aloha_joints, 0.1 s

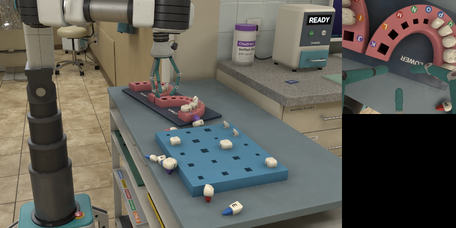R joints 92 35 -97 108 -95 83 -21, 451 -60 87, 4 -2 -100, 7 -100 2, 47, tips 0 -30 199, 26 15 199, -26 15 199. Torso joints 364. Base. Camera 66 -1328 527, 29 88 -37, 95 -31 2
[1.599, 0.616, -1.699, 1.881, -1.666, 1.455, -0.371, 0.27, 0.000, -0.030, 0.199, 0.026, 0.015, 0.199, -0.026, 0.015, 0.199, 0.364, 0.000, 0.000, 0.000]

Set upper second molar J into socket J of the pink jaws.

[1.624, 0.847, -1.734, 2.031, -1.698, 1.447, -0.432, 0.27, 0.000, -0.030, 0.199, 0.026, 0.016, 0.199, -0.026, 0.015, 0.199, 0.365, 0.000, 0.000, 0.000]
